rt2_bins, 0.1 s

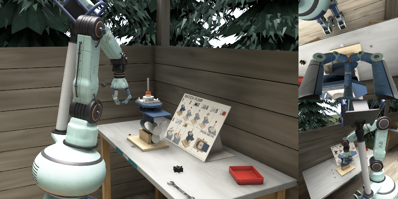R 204 165 954, 0 -2 -100, 74 67 -1, 8, tips 0 -12 131, 10 6 132, -11 6 132. Base. Camera -430 -1376 1313, 46 87 -20, 88 -47 0

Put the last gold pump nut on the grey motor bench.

0 127 141 110 128 128 128 255 128 128 128 128 128 128 128 128 128 128 128 128
